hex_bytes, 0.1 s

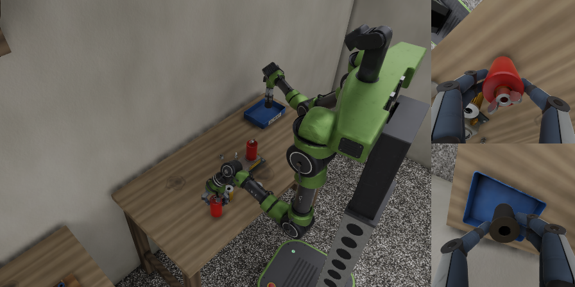R 294 1333 1730, -1 100 -1, -28 -1 -96, 38, tips 0 -27 145, 12 28 146, -12 28 146. L -24 1394 1017, 0 100 -1, -100 0 -7, 50, tips 0 34 145, 12 -32 146, -12 -33 146. Base. Camera 2304, -1 70 71, 100 2 0

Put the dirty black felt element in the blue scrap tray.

80F79A82080280F81CD17800800800800800800800800800800800800800800800B90800800800800800800800800800800800800
